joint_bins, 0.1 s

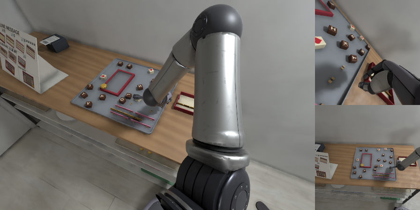R joints 144 38 -9 121 -116 -53 147, 394 -398 865, 1 -7 -100, 24 -97 7, 5, tips 12 27 105, 13 51 106, 6 37 62, -8 34 55. Torso joints 760. Base. Head -46 52. Camera 103 -57 1426, 43 -44 -78, -72 -70 0

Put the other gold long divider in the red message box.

118 120 143 121 140 123 127 13 128 129 128 128 128 128 128 128 128 128 128 128 128 128 128 128 128 128
